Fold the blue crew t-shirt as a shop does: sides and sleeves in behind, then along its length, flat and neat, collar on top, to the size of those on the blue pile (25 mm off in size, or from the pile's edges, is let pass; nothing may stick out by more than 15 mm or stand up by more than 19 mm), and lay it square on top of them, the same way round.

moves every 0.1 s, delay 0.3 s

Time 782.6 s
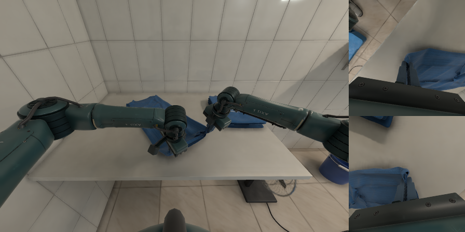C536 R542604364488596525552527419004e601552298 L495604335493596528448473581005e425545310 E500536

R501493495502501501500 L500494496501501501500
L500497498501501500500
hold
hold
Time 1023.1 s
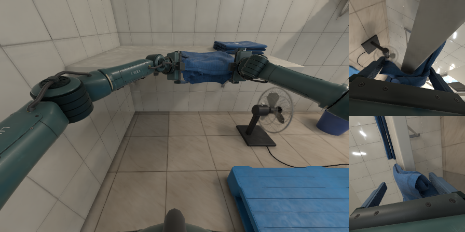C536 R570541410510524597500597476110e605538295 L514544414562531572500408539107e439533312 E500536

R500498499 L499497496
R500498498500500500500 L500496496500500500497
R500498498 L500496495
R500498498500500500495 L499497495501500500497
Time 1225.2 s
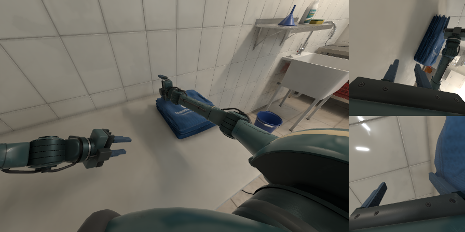C540 R477591435453514587506599488110e552577330 L453597324551564557543423548042e383519248 E472540

R500505500
R500507500
R500508500499500499500
R500509500
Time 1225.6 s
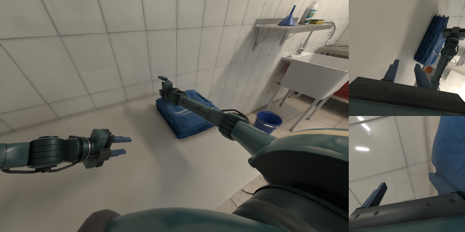C540 R477592435453513587506599488109e551578330 L453597324551564557543423547042e383520248 E472540

R500501501500500500500
hold
R500502500
hold
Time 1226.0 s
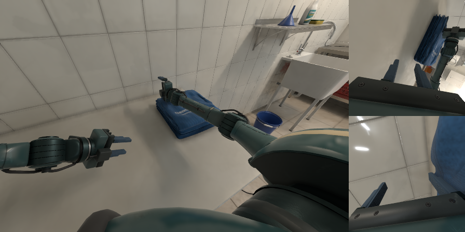C540 R477592435453514587507599488109e551578330 L453597324551564558543423547042e383520248 E472540

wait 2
R500498500
R500494500
R500490500
R500487500
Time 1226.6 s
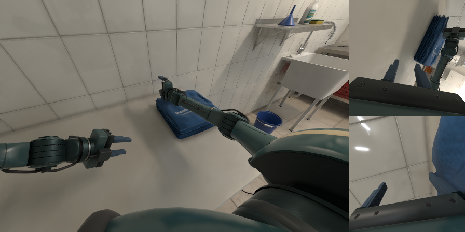C540 R477592435453514587507599488109e551578330 L453597324551564557543423547042e383519248 E472540

R500486500
R500486500
R501486500499500499500
R503487500497500499500
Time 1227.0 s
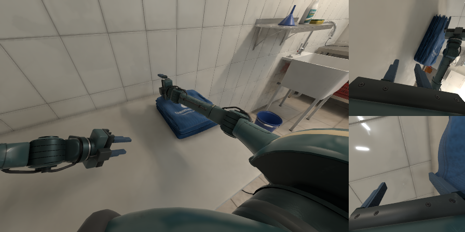C540 R477587435453514587507599488110e553575332 L453597324551564557543423548042e383519248 E472540

R506486500497500498500
R510486500497500498500
R514486499497500498500
R518486499496500498500
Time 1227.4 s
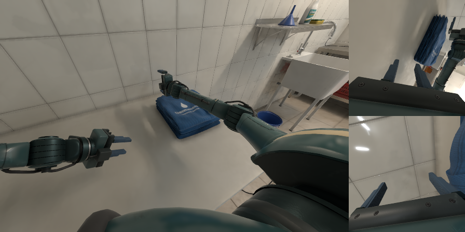C540 R478581435453517587508599485110e557568334 L453597324551564557543423547042e383519248 E472540

R521487499496500498500
R524488499496500498500
R525490499496499498500
R526492499496499498500
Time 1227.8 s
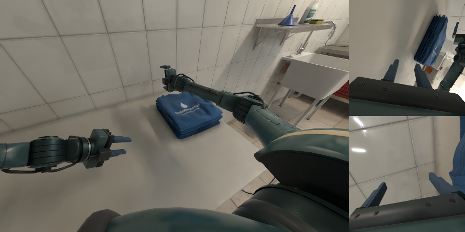C540 R485575434454523586511597480110e565560335 L453597324551564557543423547042e383519248 E472540

R525495498497500498500
R524498498497500498500
R523499498499500499500
R523499498
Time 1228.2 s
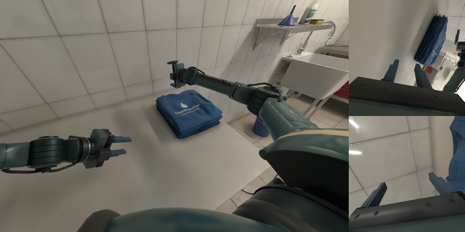C540 R496571434454529584513596475110e574553334 L453597324551564557543423547042e383519248 E472540

R524500497501500501500
R525500497501500501500
R525500497501500501500
R525500497501500501500
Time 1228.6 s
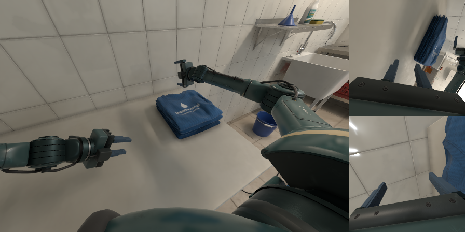C540 R507570433455530584514595474110e582552330 L453597324551564557543423548042e383519248 E472540

R524500496
R524500496501500500500
R524500496502500500500
R524501496
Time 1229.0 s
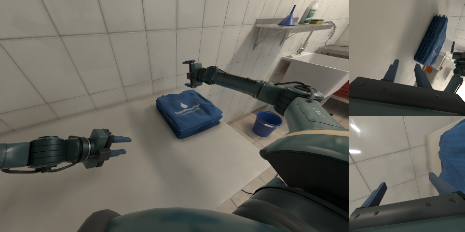C540 R518570431455528585513596475110e590550326 L453597324551564557543423548042e383519248 E472540

R523500495501500501500
R521500495
R519500495501500500500
R518500495501500500500
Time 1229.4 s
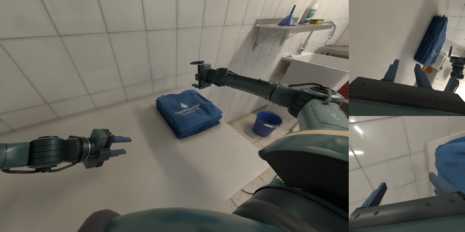C540 R528570429454526585513597477110e597549321 L453597324551564557543423547042e383519248 E472540

R518501495502500501500
R517502496502500502500
R515503495502500502500
R514503495503500501500
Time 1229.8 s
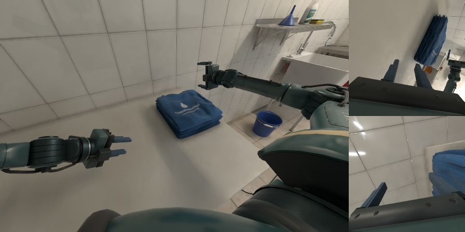C540 R537570427454524586512597479110e602548317 L453597324551564557543423547042e383519248 E472540

R512504496502500501500
R511504496502500501500
R509503496502500501500
R508503497501500501500
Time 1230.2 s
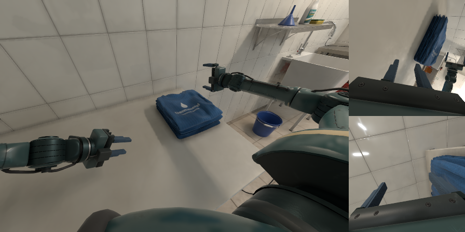C540 R543572425454520586510598482110e605550313 L453597324551564557543423547042e383519248 E472540

R505500499
hold
R500500500
hold
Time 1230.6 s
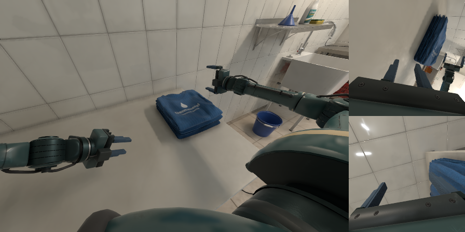C540 R547573423453518587508598484110e607551310 L453597324551564557543423547042e383519248 E472540

hold
R495502497
R490504494501500501500
R488505493
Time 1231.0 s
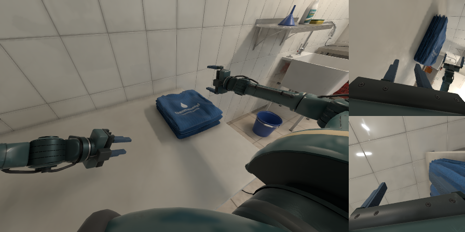C540 R547573423453518587508598484110e607551310 L453597324551564557543423548042e383519248 E472540

R490505494501500500500
R491505495502500500500
R492507495501500501500
R494507496501500501500
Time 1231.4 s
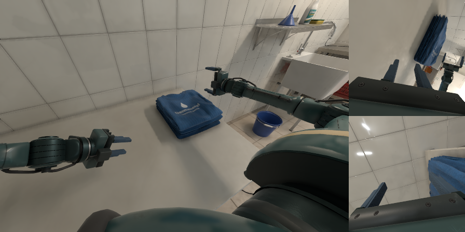C540 R543574421453517587508599485110e606556309 L453597324551564557543423548042e383519248 E472540

R495506497
R497507498501500501500
R499507499
R500510500
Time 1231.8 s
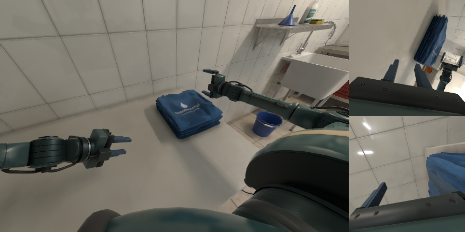C540 R540577419453515587507599487110e606562308 L453597324551564557543423548042e383519248 E472540

R500510500501500500500
R500511500
R501511500
R501509500501501501500
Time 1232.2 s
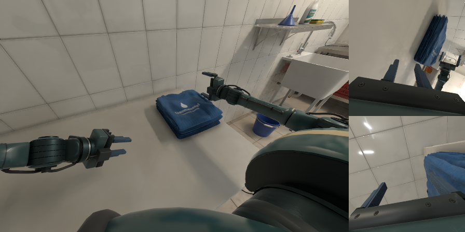C540 R539581419452514587506599488110e604566307 L453597324551564557543423547042e383519248 E472540

R501508500
R502506500500500500500
R502503501
R504503502
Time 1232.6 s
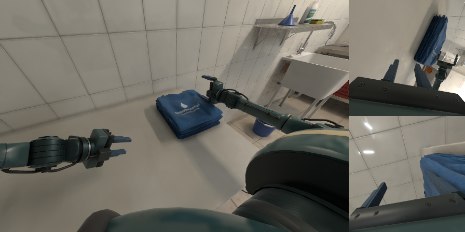C540 R539585419453512587505599489110e603572306 L453597324551564557543423548042e383519248 E472540

R505503503
R505503503
R504503503
R503503502
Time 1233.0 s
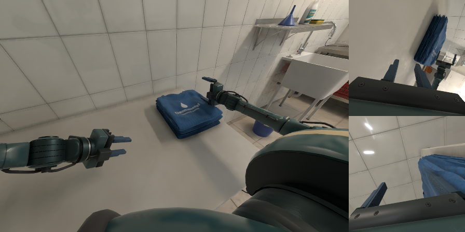C540 R541587419453512587506599489110e603572306 L453597324551564557543423547042e383519248 E472540

R502503501
R502504501
R502504501
hold
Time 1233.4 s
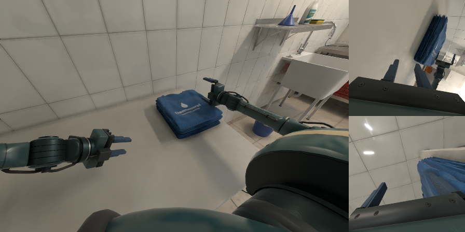C540 R542588420453512587506599489110e603572306 L453597324551564557543423548042e383519248 E472540

hold
hold
hold
R501502500
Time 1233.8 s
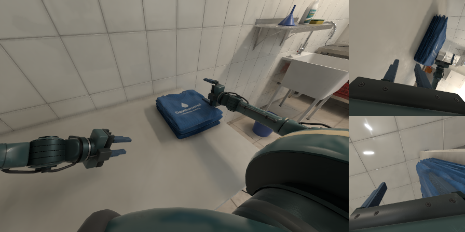C540 R543589420453512587506599489109e602573306 L453597324551564557543423547042e383519248 E472540

R501504500
R500505500
R500505501
R500505501
R500506500
R501507500
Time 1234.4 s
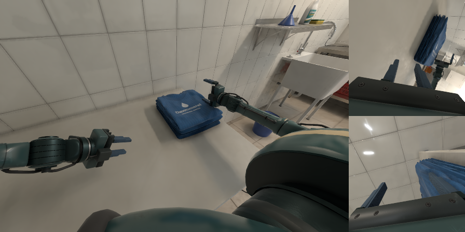C540 R543590421453512587506599489109e602574306 L453597324551564557543423547042e383519248 E472540

R501508500
R501510500
R500501501500500500500
hold
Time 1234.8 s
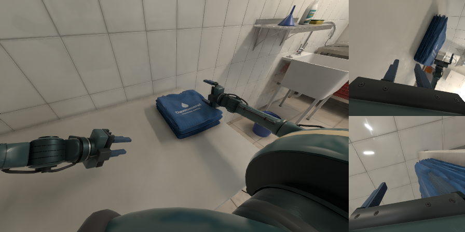C540 R543591421453512587505599490109e601575306 L453597324551564557543423547042e383520248 E472540

hold
hold
hold
hold
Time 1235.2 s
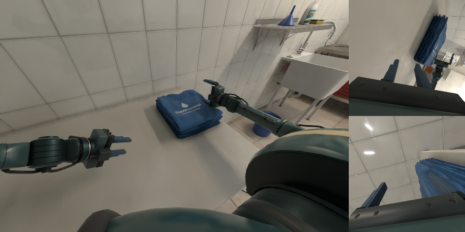C540 R543590421452511587505599490109e602575306 L453597324551564557543423547042e383520248 E472540

hold
R500499500500500499500
R500495500
R500490501500500499500
R500486501
R500484501500500499500
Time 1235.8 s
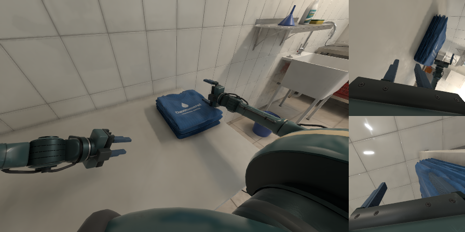C540 R543589420453512587506599489109e602573306 L453597324551564557543423547042e383519248 E472540

R499484501
R498483505499500499500
R499484509
R500484513499500499500
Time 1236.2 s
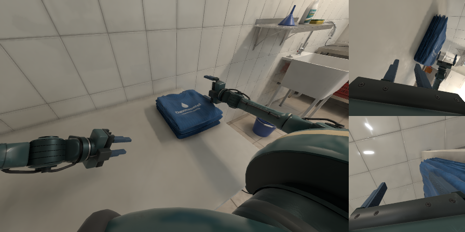C540 R543583421453513587507599489110e604567307 L453597324551564557543423548042e383519248 E472540

R498486515
R499487515498500499500
R497491514
R497493513
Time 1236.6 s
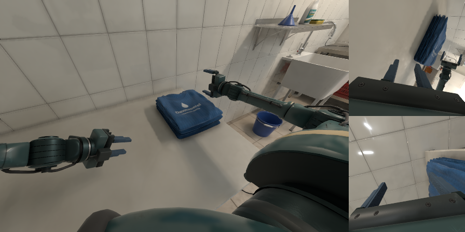C540 R543576426453515587508599488110e603558313 L453597324551564557543423547042e383519248 E472540

R496497512499499499500
R497498511
R497498509499500500500
R498500505
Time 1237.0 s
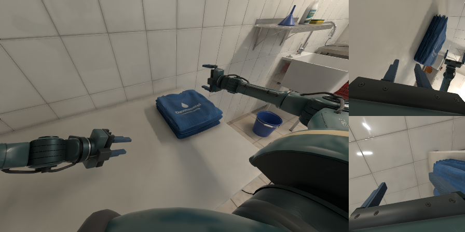C540 R542574432453517587509599485110e599552318 L453597324551564557543423548042e383519248 E472540

hold
hold
R497502504
R494505508501500500500
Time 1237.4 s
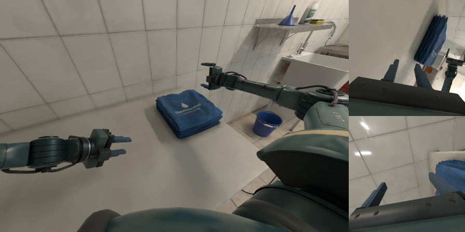C540 R541573435453518587509598485110e597550320 L453597324551564557543423548042e383519248 E472540

R491507511
R490510512502500501500
R490512512
R491516510502501501500
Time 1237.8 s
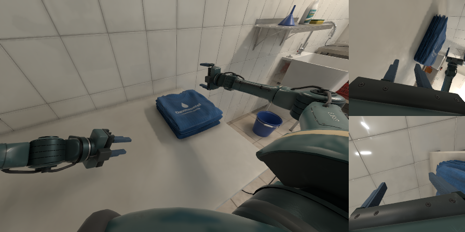C540 R539575438453517587509599485110e594552323 L453597324551564557543423548042e383519248 E472540

R492514507
R495516504501500501500
R497516501
R498517499
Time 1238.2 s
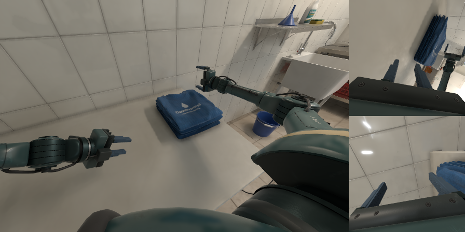C540 R535581442453514587507599488110e587560325 L453597324551564557543423548042e383519248 E472540

R499514499
R499511500
R499506500
hold
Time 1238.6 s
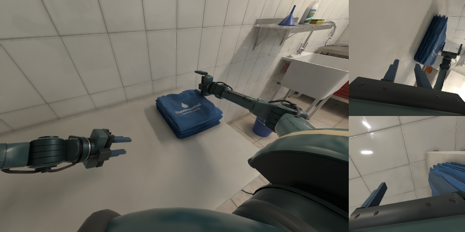C540 R534587442453513587507599489110e584566325 L453597324551564557543423548042e383519248 E472540

hold
R500501500
R500502500
R500504500
R500505500
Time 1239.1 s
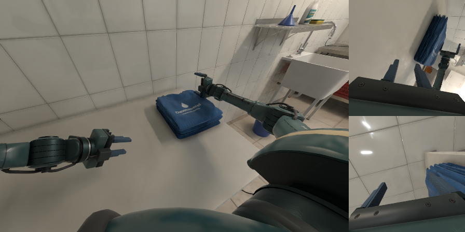C540 R533589442453513587507599489110e584567325 L453597324551564557543423547042e383519248 E472540

R500505500500500501500
R500506500
R500507500
R500507500
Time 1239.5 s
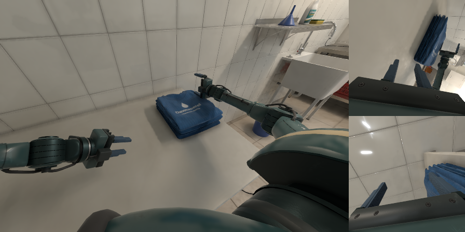C540 R533590442453512587506599489109e583569325 L453597324551564557543423547042e383519248 E472540

R500509500
R500511501
R500501501500500500500
hold
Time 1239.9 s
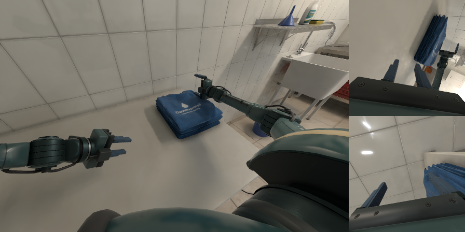C540 R533591442453511587505599490108e582570325 L453597324551564558543423547042e383520248 E472540

hold
hold
hold
hold
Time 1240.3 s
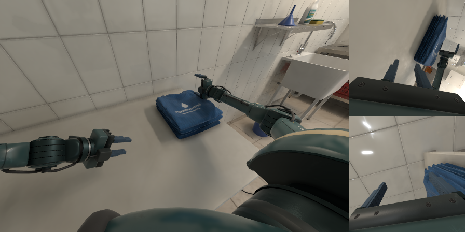C540 R533591442452511587505599490109e583569325 L453597324551564558543423547042e383520248 E472540

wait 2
Re498505498
hold
Re497508498
hold
Re497508498
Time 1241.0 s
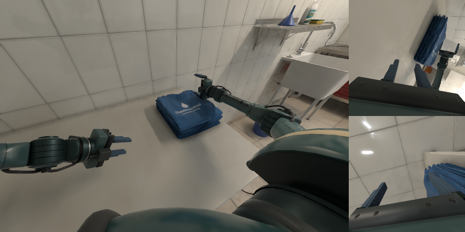C540 R533591442452511587505599490109e582570325 L453597324551564557543423547042e383520248 E472540

R500502500
Re497508497
hold
Re495510497
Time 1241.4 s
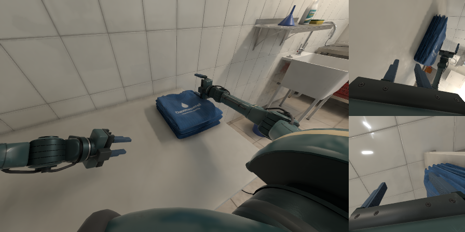C540 R533591442452512587505599489109e582573324 L453597324551564558543423547042e383519248 E472540

hold
R500502501500501500500e494510497
Re493512497
R500502500e492513496
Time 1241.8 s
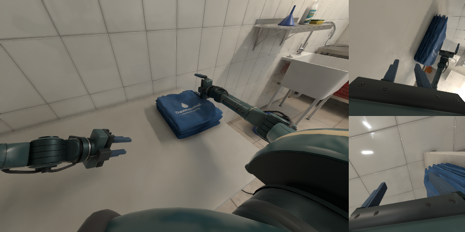C540 R533591442452512587505599489109e580576323 L453597324551564557543423547042e383520248 E472540

Re491513496
Re488514496
R500502500e489513497
R500499500e495506498
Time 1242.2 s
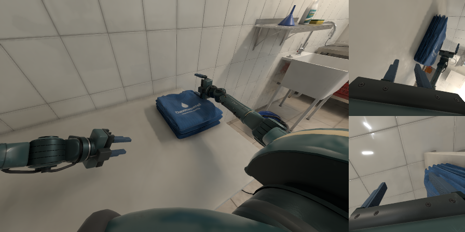C540 R533591442453512587506599489109e577580322 L453597324551564557543423547042e383520248 E472540

R500496500
R500492501
R500490501
R500488500e504496501
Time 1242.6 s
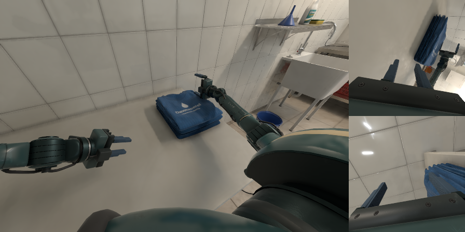C540 R533590442453512587506599489109e575583321 L453597324551564557543423547042e383520248 E472540

R500488500
R500488500
R500489500500500498500
R500490499500499494500
